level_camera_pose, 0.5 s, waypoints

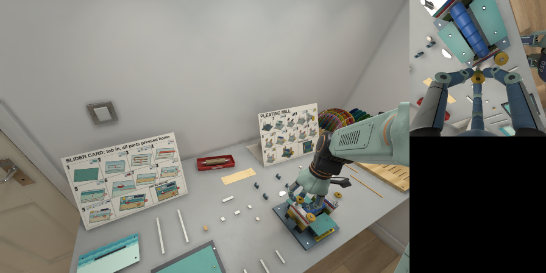R 349 521 313, 0 100 1, -64 0 -77, 21, tips 0 -17 146, 16 10 146, -17 9 147. Base. Camera 668, 0 60 80, 100 0 0
R587630328500600501436500423021t500500500i500500500m500500500 B500500500

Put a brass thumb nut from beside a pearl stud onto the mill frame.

R588634328500600501437501423006t500513494i482491490m520489488
